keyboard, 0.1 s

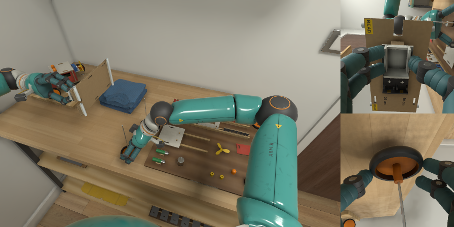R -140 569 375, -54 84 0, -13 -8 -99, 56, tips 0 -39 145, 12 38 147, -12 30 146. L -310 362 450, 96 0 -28, 0 100 0, 25, tips 0 21 145, 12 -21 146, -12 -21 146. Base. Camera 621, 2 71 71, 100 -3 0

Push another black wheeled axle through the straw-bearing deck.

R> a1 f2 x14 index 0 -2 0 middle 0 -1 0 L> x15
